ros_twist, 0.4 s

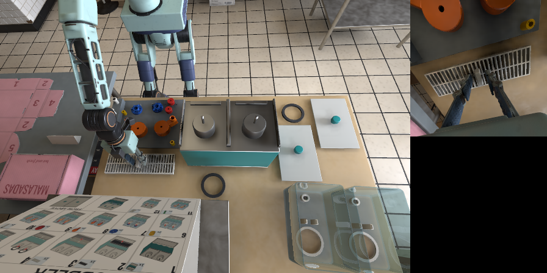R 682 -5 42, 13 1 -99, -1 100 1, 38. Base. Camera 905 336 780, -41 -8 -91, -4 100 -7

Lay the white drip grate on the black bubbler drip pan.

twist: {linear: {x: 0.000, y: 0.000, z: 0.000}, angular: {x: 0.00, y: 0.00, z: 0.00}}
gripper: {position: 0.001}
cmd_vel: {linear: {x: 0.000, y: 0.000}, angular: {z: 0.000}}
